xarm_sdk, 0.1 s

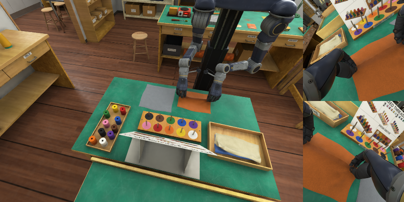R 334 -221 47, 2 12 -99, 100 -1 2, 0, tips 17 45 122, 23 57 126, 4 60 125, -13 53 122, -28 55 109. L 341 -41 48, 2 -12 -99, -100 1 -2, 0, tips 15 -43 123, 16 -56 125, 4 -50 125, -13 -49 121, -28 -50 109. Base. Camera 1085 -312 836, -62 -13 -77, -21 98 0
right.set_servo_cartesian([333.8, -220.8, 46.6, 179.0, -6.9, 89.5])
right.set_gripper_position(0)
right.move_thumb(16.9, 44.6, 121.8)
right.move_index(22.9, 57.1, 125.6)
right.move_middle(4.2, 59.8, 125.0)
right.move_ring(-12.9, 53.0, 121.7)
right.move_little(-27.7, 55.2, 109.3)
left.set_servo_cartesian([340.8, -41.4, 48.0, -178.8, -6.6, -90.6])
left.set_gripper_position(0)
left.move_thumb(15.5, -42.6, 122.6)
left.move_index(16.2, -55.6, 124.7)
left.move_middle(3.6, -49.6, 124.7)
left.move_ring(-12.6, -48.5, 121.2)
left.move_little(-27.9, -50.2, 108.8)
base.move(0.0, 0.0, 0.0)

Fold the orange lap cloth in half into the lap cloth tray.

right.set_servo_cartesian([334.4, -220.8, 65.9, 178.3, -6.9, 89.6])
right.move_thumb(18.9, 70.6, 107.6)
right.move_index(19.8, 38.5, 117.3)
right.move_middle(4.3, 51.3, 120.7)
right.move_ring(-12.9, 52.9, 121.7)
right.move_little(-27.6, 55.1, 109.3)
left.set_servo_cartesian([340.6, -41.9, 67.2, -178.4, -6.6, -90.6])
left.set_gripper_position(4)
left.move_thumb(19.2, -71.1, 107.0)
left.move_index(19.3, -38.0, 117.2)
left.move_middle(4.8, -41.0, 120.5)
left.move_ring(-12.6, -48.0, 121.2)
left.move_little(-27.9, -49.2, 108.8)
base.move(-0.1, 0.1, 0.0)
